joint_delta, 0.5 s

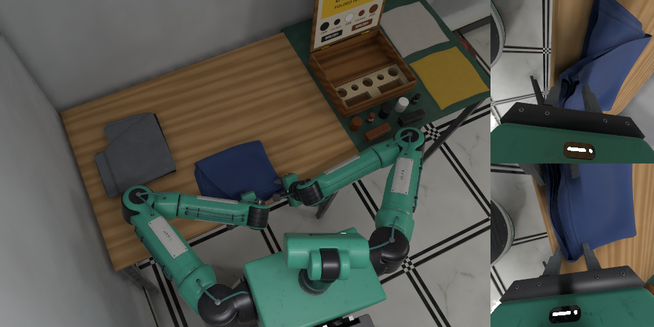R joints 79 42 -101 140 -142 77 6, 440 -93 38, 49 23 -84, 85 9 52, 42. L joints 83 24 -104 136 43 -92 30, 425 36 40, 53 -7 -85, 85 10 52, 42. Torso joints 539. Base. Camera -61 256 1559, 38 -15 -91, -32 -95 3

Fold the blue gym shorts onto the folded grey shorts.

R502499503498518500496500 L498503505499512507496500 B500500500
